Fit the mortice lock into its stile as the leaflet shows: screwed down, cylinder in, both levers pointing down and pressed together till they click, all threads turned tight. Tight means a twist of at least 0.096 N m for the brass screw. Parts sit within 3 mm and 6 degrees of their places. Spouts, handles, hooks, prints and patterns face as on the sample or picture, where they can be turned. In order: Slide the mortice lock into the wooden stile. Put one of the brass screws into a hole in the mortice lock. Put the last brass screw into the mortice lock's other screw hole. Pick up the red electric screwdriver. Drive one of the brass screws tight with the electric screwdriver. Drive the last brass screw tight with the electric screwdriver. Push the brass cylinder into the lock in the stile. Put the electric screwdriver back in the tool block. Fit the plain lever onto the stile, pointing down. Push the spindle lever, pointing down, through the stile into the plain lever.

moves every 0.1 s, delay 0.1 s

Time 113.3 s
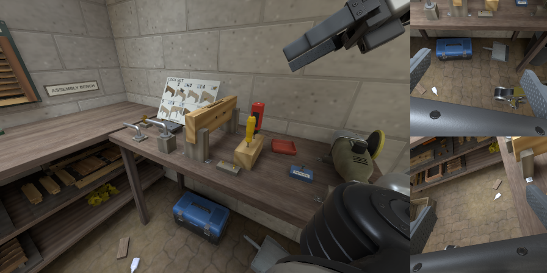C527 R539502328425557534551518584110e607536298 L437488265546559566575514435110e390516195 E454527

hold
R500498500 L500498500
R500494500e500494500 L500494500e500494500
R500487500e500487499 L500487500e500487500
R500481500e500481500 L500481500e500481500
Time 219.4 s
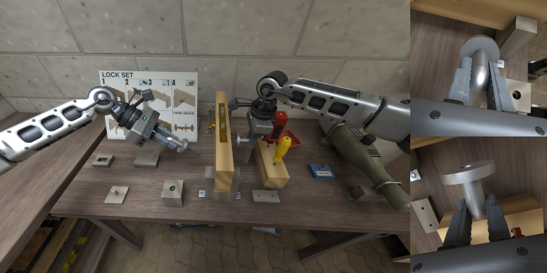C544 R540600344493600501505500600018e596542294 L480588334577563496495500400018e393559280 E502544

L507508512499500481500
L507508512499500481500
L507508512499500481500
L507508512499500481500
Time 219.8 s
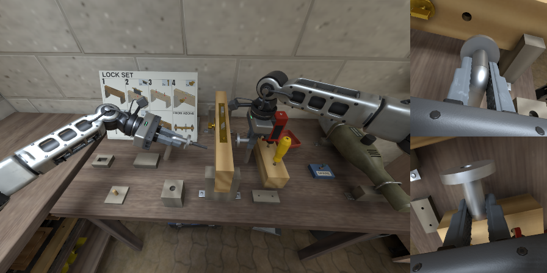C544 R540600344493600501505500600018e596542294 L483592341593536496496500400018e401571278 E502544

L506507512499500482500
L505507511500500483500
L504505508500500487500
L503503505500500492500
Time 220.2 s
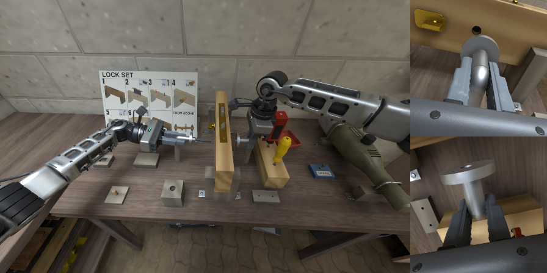C544 R540600344493600501505500600018e596542294 L485595346599510495495500400018e411578280 E502544

hold
hold
hold
L502500500
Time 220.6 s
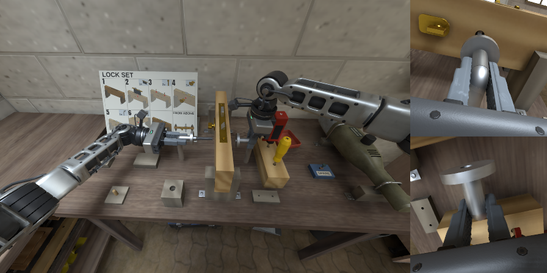C544 R540600344493600500505500600018e596542294 L486596346600505495495500400018e412579281 E502544

L504500500
L507500500
L510500499
L511500499
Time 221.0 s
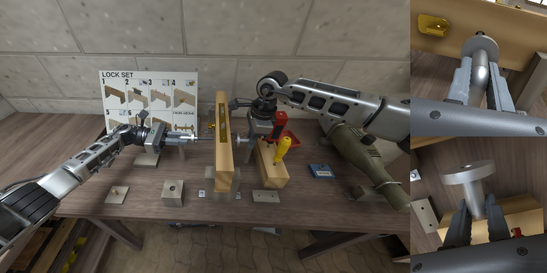C544 R540600344493600500505500600018e596542294 L488596346600506495495500400018e413579281 E502544

L510500499
L508500500
L507500500
L505500500
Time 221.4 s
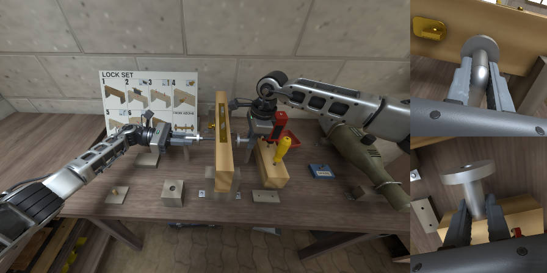C544 R540600344493600500505500600018e596542294 L492596346600506495495500400018e415580281 E502544

L503500500
L502500500
hold
hold
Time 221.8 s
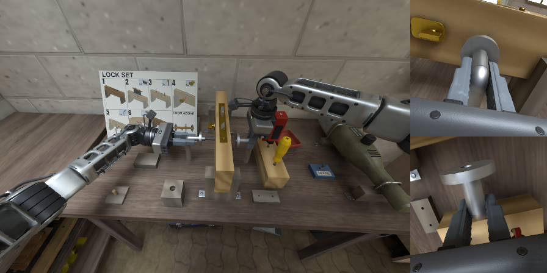C544 R540600344493600500505500600018e596542294 L493596346600506495495500400018e415580282 E502544

hold
L502499500
L505499499
L510499499
L513500499
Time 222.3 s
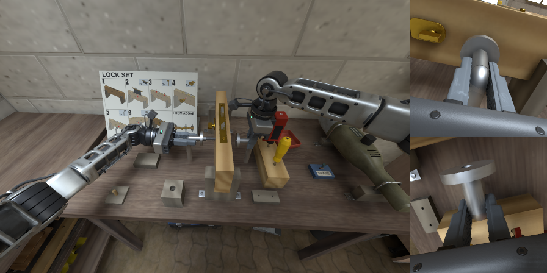C544 R540600344493600500505500600018e596542294 L495596346600506495495500400018e416580282 E502544

L516500499
L516500499
R499499500 L514500499
R497499501500500499500 L511499500
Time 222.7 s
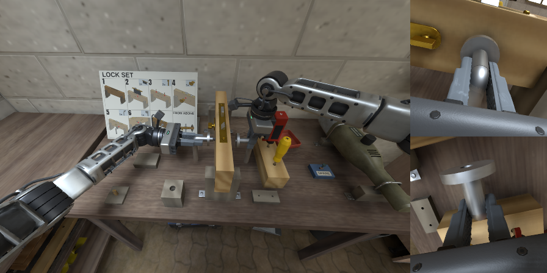C544 R540600344493600500505500600018e596542294 L501596346600506495495500400018e419581283 E502544

R495499501 L509499500
R494500500 L505500500
R494500500 L502500500
R494500500
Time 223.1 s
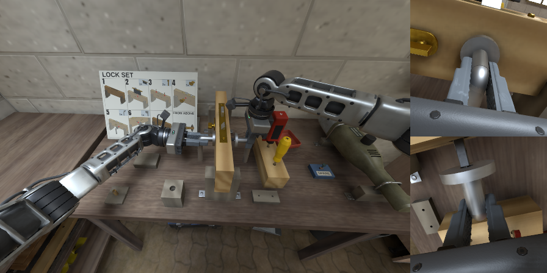C544 R538600344494600500505500600018e594542295 L504596346600506495495500400018e420581283 E502544

R494499500
R494499500
hold
hold
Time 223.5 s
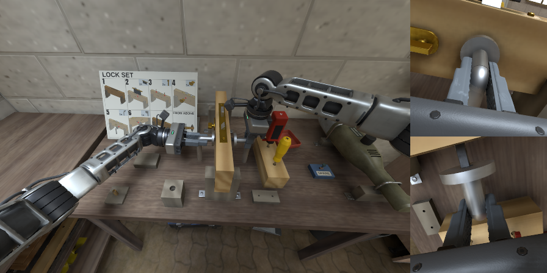C544 R538600344495600500505500600018e594542295 L504596346600506495495500400018e420581283 E502544

hold
R500498500
R503497499
hold
R500499500
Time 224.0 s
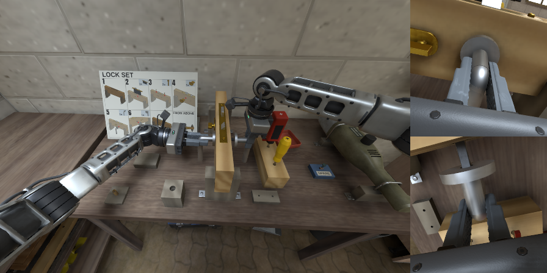C544 R538599344494600501505500600018e595542295 L504596346600506495495500400018e421581283 E502544

R495500501
R493500501
hold
hold
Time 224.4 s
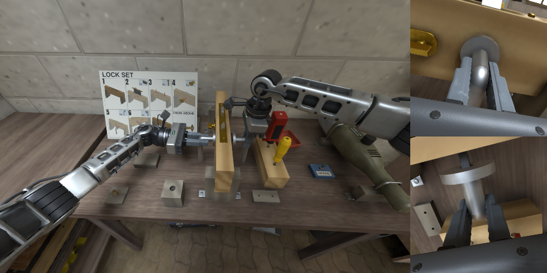C544 R536599344494600500505500600018e593542295 L505596346600506495495500400018e421581283 E502544

hold
R499500500
R497500500
R495500500
R494500500
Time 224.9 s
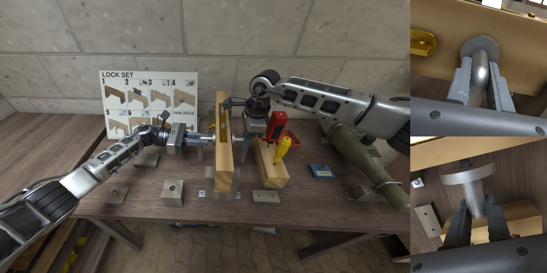C544 R535599344494600500505500600018e592542296 L505596346600506495495500400018e421581283 E502544

R493499500 L501500500
R492499500 L502500500
R492500500 L505500500
R491500500 L508500499
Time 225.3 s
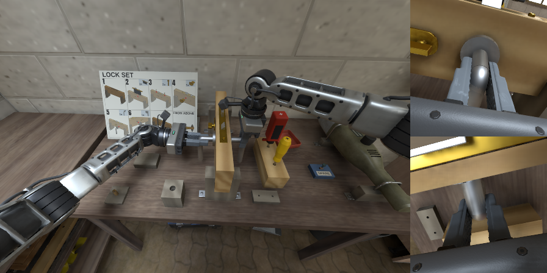C544 R533599344494600500505500600018e591542297 L504596346600506495495500400018e421581283 E502544

R488500500 L511499499
R485500500 L514499499
R482500500 L517500499
R480499500 L520500499
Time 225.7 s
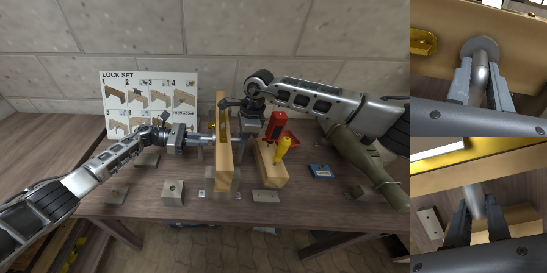C544 R533599345496600500506500600018e589542298 L504596346600505495495500400018e421581284 E502544

R478499501 L522500499
hold
R477499501
R500501501500500500500 L500501501
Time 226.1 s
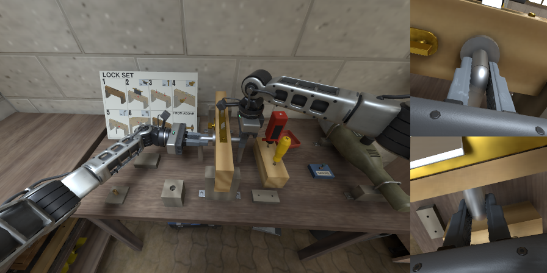C544 R533600345498600500506500600018e589542298 L504596346600505495495500400018e421581284 E502544

hold
hold
hold
hold
hold
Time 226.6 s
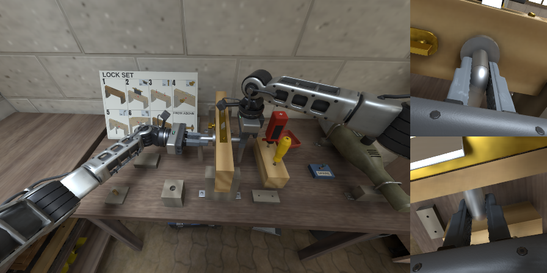C544 R533600345498600500506500600018e589542298 L504596346600506495495500400018e421581284 E502544

R500500501500500501500
R500500501500500502500
R499500501500499503500
L501501501
R499499501500499504500 L501501501499500500500
R501499501
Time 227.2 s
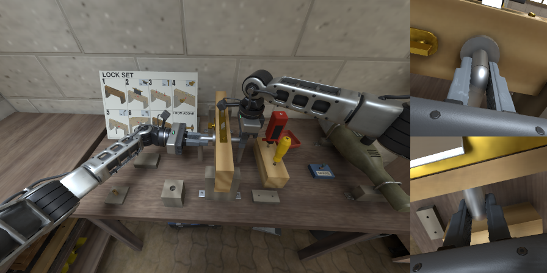C544 R533600345497600500506500600018e589542298 L505596346600506495495500400018e421581284 E502544

R502499501500499503500
R503499501
R504499501
hold
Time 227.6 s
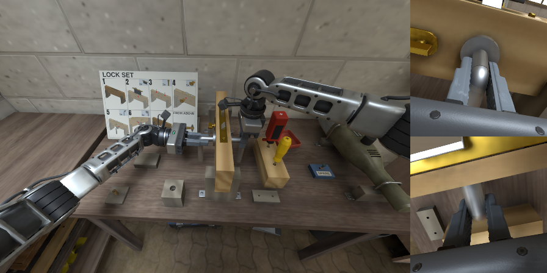C544 R533600345494600500505500600018e591542297 L505596346600506495495500400018e421581283 E502544

hold
R502500501 L501501501500500500532
R500501501500500501532
hold
hold
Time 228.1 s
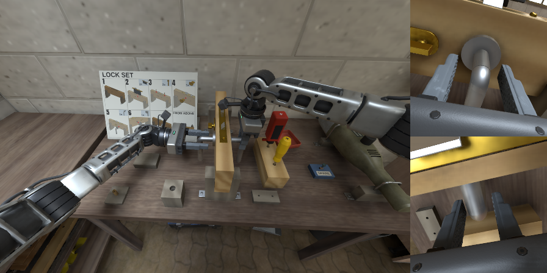C544 R533600345494600500505500600048e590542297 L505596346600506495495500400050e421581283 E502544

hold
L499499500
L496498500
R500500500 L492497500
